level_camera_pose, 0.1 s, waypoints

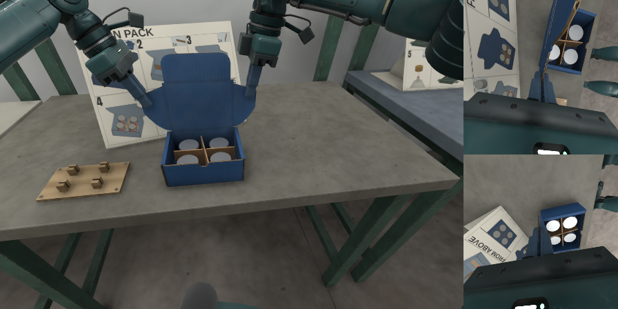R 43 209 477, -18 98 -2, 13 0 -99, 2. L -195 221 449, 42 90 5, 12 -1 -99, 3. Base. Head -7 40. Camera 1193, 0 65 76, 100 0 0
R511552369482598498513500401002 L451555362542590505512499401003 B500500500 E500500

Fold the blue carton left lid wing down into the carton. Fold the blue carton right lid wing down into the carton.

R511552367482598502490500401004 L452555360540591514535499406004 E505497
